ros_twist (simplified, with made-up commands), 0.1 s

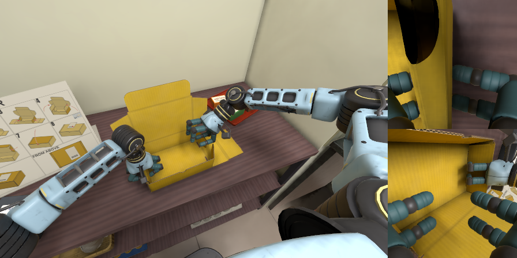R 463 -186 102, 1 75 -66, 1 66 75, 40, tips 19 -28 113, 19 28 112, -19 28 113, -19 -29 113. L 463 10 -3, 1 -2 -100, 2 100 -2, 7, tips 19 5 105, 19 -18 105, -19 -18 105, -19 5 101. Base. Camera 121 -33 575, 61 -29 -74, -42 -91 0

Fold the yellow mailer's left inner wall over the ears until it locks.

right_twist: {linear: {x: 0.003, y: 0.000, z: -0.002}, angular: {x: 0.00, y: 0.00, z: 0.00}}
right_gripper: {position: 0.040}
right_thumb: {thumb_x: 0.000, thumb_y: 0.000, thumb_z: 0.000}
right_index: {index_x: 0.000, index_y: 0.000, index_z: 0.000}
right_middle: {middle_x: 0.000, middle_y: 0.000, middle_z: 0.000}
right_ring: {ring_x: 0.000, ring_y: 0.000, ring_z: 0.000}
left_twist: {linear: {x: 0.005, y: 0.004, z: 0.079}, angular: {x: 0.00, y: 0.00, z: 0.00}}
left_gripper: {position: 0.000}
left_thumb: {thumb_x: -0.007, thumb_y: -0.020, thumb_z: -0.019}
left_index: {index_x: 0.000, index_y: 0.033, index_z: -0.020}
left_middle: {middle_x: 0.000, middle_y: 0.033, middle_z: -0.026}
left_ring: {ring_x: 0.000, ring_y: -0.029, ring_z: -0.024}
cmd_vel: {linear: {x: 0.000, y: 0.000}, angular: {z: 0.00}}
